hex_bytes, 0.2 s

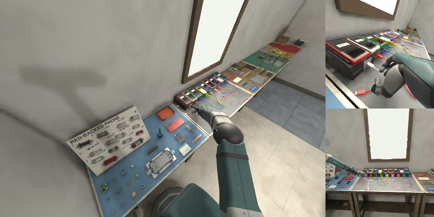R 288 780 633, -35 88 33, 65 -2 76, 11, tips 17 29 106, 17 66 108, 6 43 74. Base. Head 52 50. Camera 825, 0 77 64, 100 0 0

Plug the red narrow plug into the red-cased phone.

80677182E8956CF6CFE1D800800800800800800800800800800800800800800
